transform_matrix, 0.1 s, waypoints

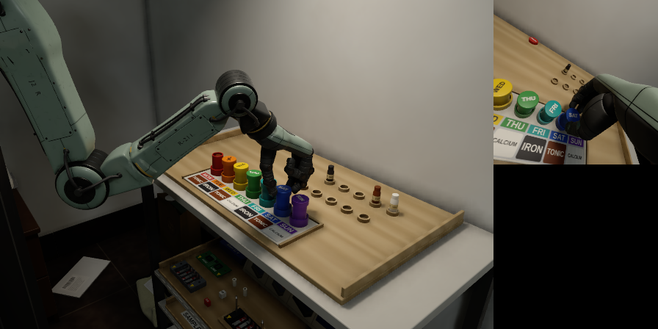R 559 90 89, 0 0 -100, 90 44 0, 30, tips 19 30 149, 31 79 150, 8 79 150, -13 52 67. Base. Camera 485 -733 528, -1 90 -43, 100 1 0
matrix: -0.441 0.898 -0.003 0.559 0.898 0.441 0.003 0.090 0.004 -0.001 -1.000 0.089; gripper: 0.030; thumb: 0.019 0.030 0.149; index: 0.031 0.079 0.150; middle: 0.008 0.079 0.150; ring: -0.013 0.052 0.067
base: 0.000 0.000 0.000

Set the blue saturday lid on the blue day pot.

matrix: -0.434 0.901 0.000 0.559 0.901 0.434 0.000 0.090 0.000 0.000 -1.000 0.090; gripper: 0.032; thumb: 0.019 0.029 0.149; index: 0.031 0.080 0.150; middle: 0.008 0.080 0.150
